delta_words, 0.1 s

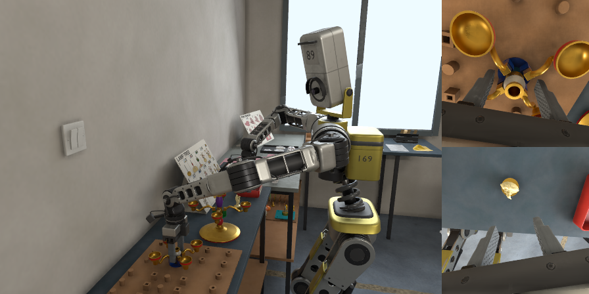R 121 563 1490, -1 100 0, -5 0 100, 54. L -161 629 1036, 0 100 -1, 26 0 97, 63. Base. Camera 674, 0 24 97, 100 1 0

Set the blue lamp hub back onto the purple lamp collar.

R right 0 L left 1 down 14 near 1 tipaway 0 B500500500
